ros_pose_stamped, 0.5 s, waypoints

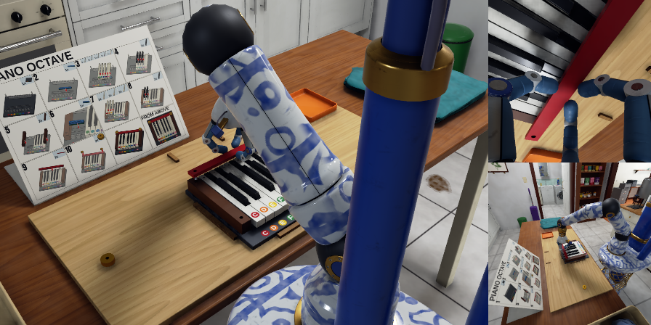R 524 -150 81, 5 1 -100, 100 0 5, 25, tips 0 -23 132, 15 11 131, -15 11 131. Base. Camera -242 447 765, 62 -51 -59, -65 -76 -2
pose: {position: {x: 0.5237, y: -0.1505, z: 0.0808}, orientation: {x: 0.708, y: 0.706, z: 0.020, w: 0.016}}
gripper: {position: 0.0246}
thumb: {thumb_x: 0.0000, thumb_y: -0.0234, thumb_z: 0.1322}
index: {index_x: 0.0154, index_y: 0.0107, index_z: 0.1310}
middle: {middle_x: -0.0153, middle_y: 0.0107, middle_z: 0.1309}
base: {forward: 0.0000, left: 0.0000, turn_left: 0.000}

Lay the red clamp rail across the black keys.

pose: {position: {x: 0.5242, y: -0.1504, z: 0.0693}, orientation: {x: 0.708, y: 0.706, z: 0.020, w: 0.016}}
gripper: {position: 0.0097}
thumb: {thumb_x: 0.0000, thumb_y: -0.0196, thumb_z: 0.1303}
index: {index_x: 0.0141, index_y: 0.0080, index_z: 0.1298}
middle: {middle_x: -0.0140, middle_y: 0.0079, middle_z: 0.1296}
base: {forward: 0.0000, left: 0.0001, turn_left: 0.000}
